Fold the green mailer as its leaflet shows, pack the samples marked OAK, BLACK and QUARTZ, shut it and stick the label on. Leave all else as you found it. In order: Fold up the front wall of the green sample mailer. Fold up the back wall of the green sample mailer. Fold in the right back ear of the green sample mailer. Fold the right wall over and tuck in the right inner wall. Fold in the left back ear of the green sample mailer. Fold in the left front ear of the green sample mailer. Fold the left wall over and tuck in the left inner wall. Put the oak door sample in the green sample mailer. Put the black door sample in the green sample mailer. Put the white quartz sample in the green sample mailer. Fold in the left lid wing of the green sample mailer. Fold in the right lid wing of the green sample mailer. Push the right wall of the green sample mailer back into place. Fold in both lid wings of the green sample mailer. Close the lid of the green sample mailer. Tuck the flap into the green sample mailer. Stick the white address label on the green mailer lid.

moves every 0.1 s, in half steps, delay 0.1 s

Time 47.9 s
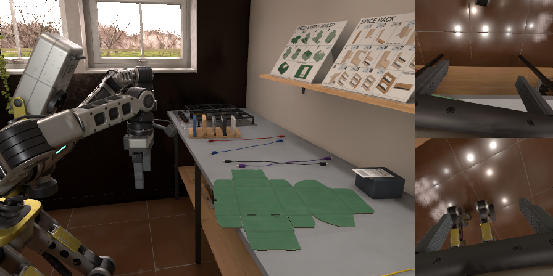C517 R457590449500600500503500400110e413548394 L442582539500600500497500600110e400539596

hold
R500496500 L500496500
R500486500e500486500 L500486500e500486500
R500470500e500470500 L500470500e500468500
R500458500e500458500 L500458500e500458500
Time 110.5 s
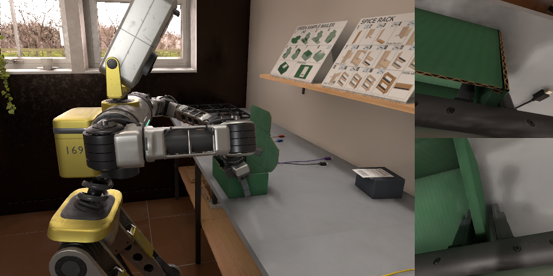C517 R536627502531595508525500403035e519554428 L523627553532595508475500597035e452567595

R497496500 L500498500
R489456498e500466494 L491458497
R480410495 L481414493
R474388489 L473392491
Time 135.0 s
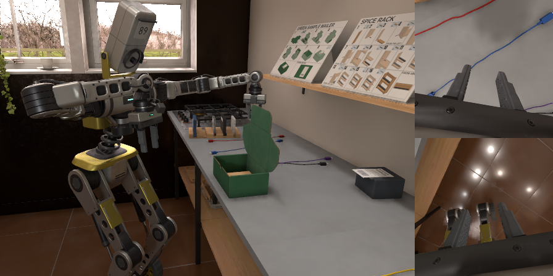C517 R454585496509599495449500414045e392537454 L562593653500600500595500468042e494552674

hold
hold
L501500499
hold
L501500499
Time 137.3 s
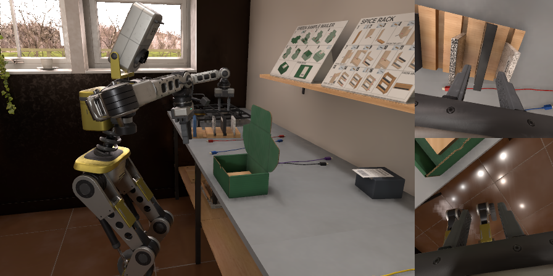C517 R483585520510599499485500401045e442537459 L526593707500600500600500505042e455552701

hold
L500500500
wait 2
L499536504500498500500
L499570507500496500500
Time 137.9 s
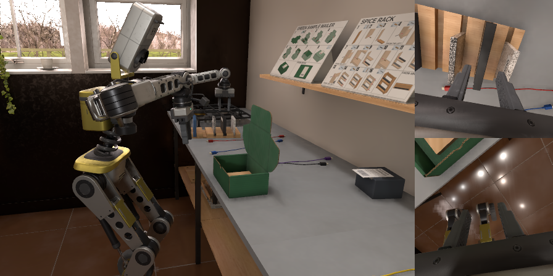C517 R483585520510599499485500401045e442537459 L526593707500600500600500505042e455552701

L497578506
L499564501
L500536500
L500512500
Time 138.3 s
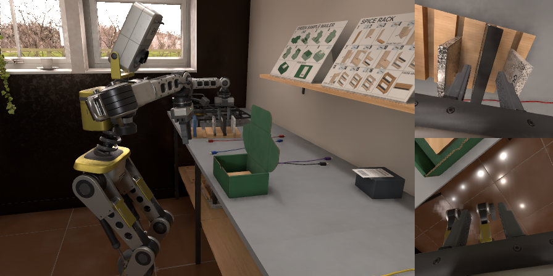C517 R483585520510599499485500401045e442537459 L525608708500600500600500507042e454555701

L500500500
L500498500500500500484
hold
L500500500
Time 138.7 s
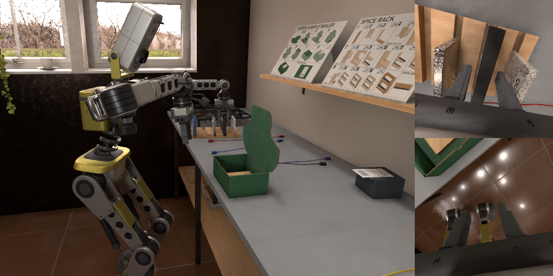C517 R483585520510599499485500401045e442537459 L525610708500600500600500507027e453555701

hold
L500500500500500500474
hold
hold
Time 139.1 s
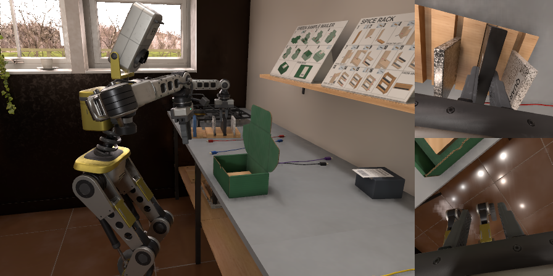C517 R483585520510599499485500401045e442537459 L525610708500600500600500507018e453555701

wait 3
L501472496
L502442486
L503422456
L506418426
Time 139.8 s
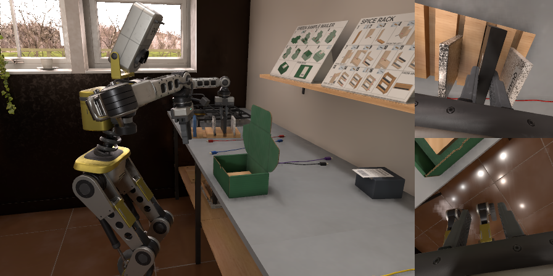C517 R483585520510599499485500401045e442537459 L526604706500600500600500507018e454554701

L508420404
L508428389
L506436382e536480479
L505442378499498499500
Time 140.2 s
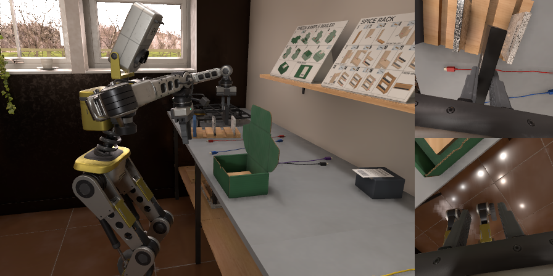C517 R483585520510599499485500401045e442537459 L527587687500600501600500507018e459552699

L493460376500490494500
L482478373501482490500
L471492374501474487500
L466500372502470486500e528490479
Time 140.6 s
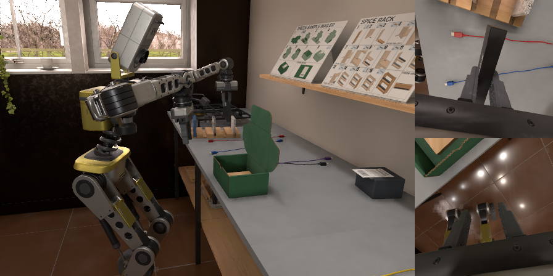C517 R483585520510599499485500401045e442537459 L526578660505600502599495514018e466548694

L464504372504470484500
L462504371502470483500
L463504370502468483500e562482440
L463504370501468484500e563458424
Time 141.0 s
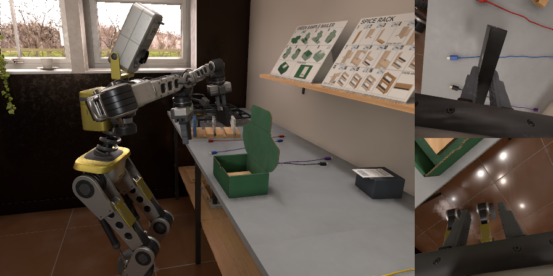C517 R483585520510599499485500401045e442537459 L518578632516598507592483535018e475546687

L462504371501468484500e559440408
L464502381502472486500e548428399
L478502427501482490500e525450433
L494500478
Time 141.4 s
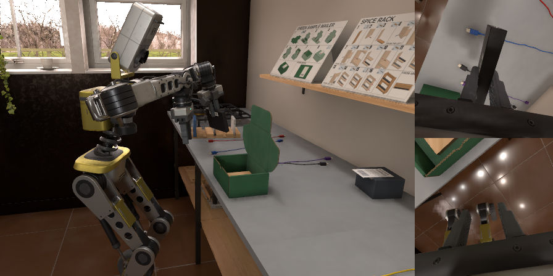C517 R483585520510599499485500401045e442537459 L510579604525596514579471554018e487534668

hold
hold
B500500499
B500500491
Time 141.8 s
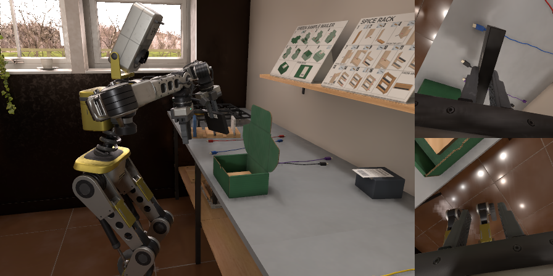C517 R483585520510599499485500401045e442537459 L509579601526595514577470557017e488532665

L500500500 B500500476
R499500499 L500500497 B500500460
B500500447
R499500499 L500498497 B500500437
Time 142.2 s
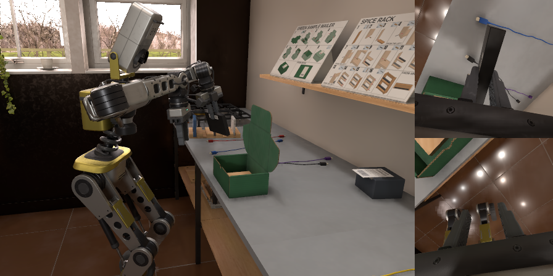C517 R479585515510599498478500402045e433537456 L510579594527595513580470552017e494532659

B500500432
R499500499 B500500433
B500500438
B500500446
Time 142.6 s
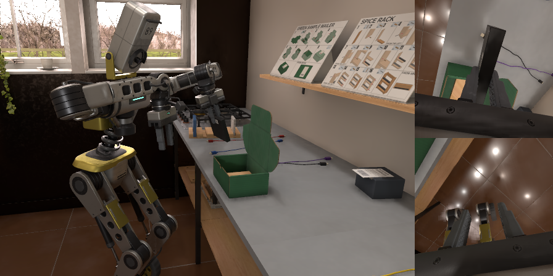C517 R464585501510599496460500409045e408537453 L511579572529595507589470535017e508532639

B500500458
R501500501 B500500474
L500500503 B500500490
R503500503
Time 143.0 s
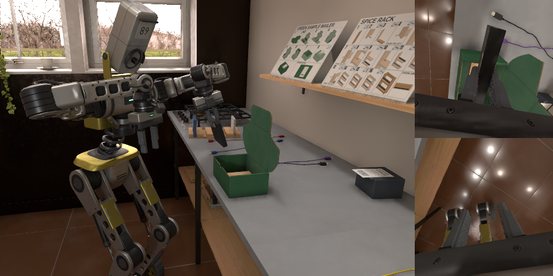C517 R453585494509599495448501415045e391537453 L509579558530595503593470523017e515532625

R501500501
L500498500
hold
hold
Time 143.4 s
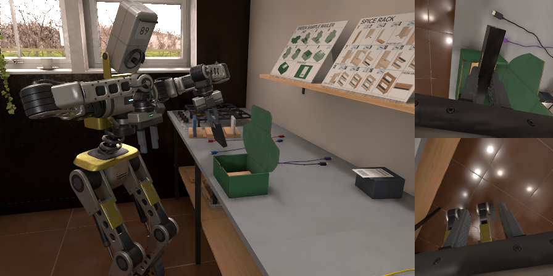C517 R454585494509599495448500415045e392537453 L509579559530595503593470523017e515532626

L503500494
L519508460503500491500
L537516422507498484500
L544518404508498483500
L545516402507500481500
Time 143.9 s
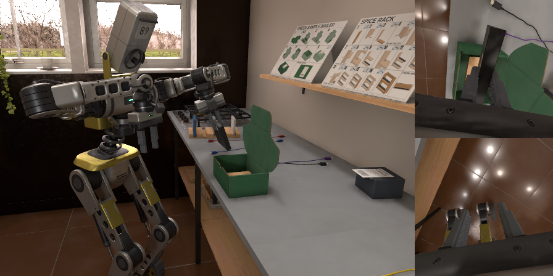C517 R454585494509599495448500415045e392537453 L513581550535594506591465522017e515532616

L545518405508500480500
L543516411507498481500e472504405
L527508443504500487500e478500441
hold
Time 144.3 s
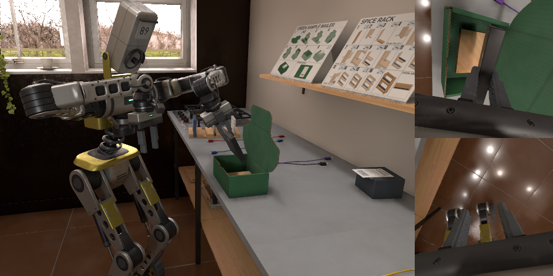C517 R454585494509599495448500415045e392537453 L523585530546588512585452521017e510534594

L503498500499500499500
hold
L506504500
L531524502501500493500
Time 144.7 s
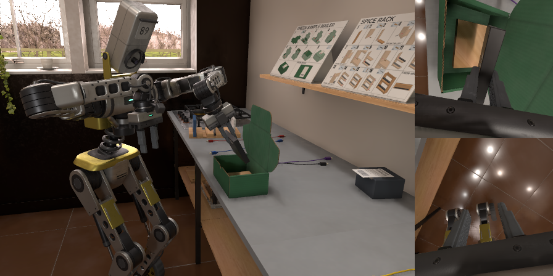C517 R454585494509599495448500415045e392537453 L524585527549587512584450520017e510534592

L555548505504502487500
L545566504505502483500
L523572502505500480500
L508564500504500479500
